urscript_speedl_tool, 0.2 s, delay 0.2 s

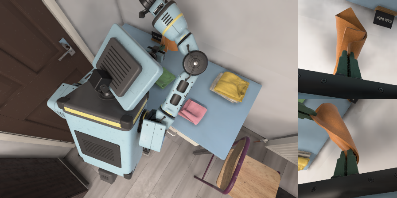R 44 529 677, 37 81 46, -33 -35 88, 3. L 14 685 632, 49 30 82, -86 0 52, 3. Base. Camera 1746, -10 92 38, 99 10 0

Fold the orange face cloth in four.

speedl(in_tool([0.002, -0.017, -0.007, -0.01, 0.01, -0.56]), a=5) # right
rq_move(245) # right
speedl(in_tool([-0.003, 0.114, 0.009, 0.23, 0.19, 0.33]), a=5) # left
rq_move(245) # left
set_base([0.000, 0.000, 0.00])
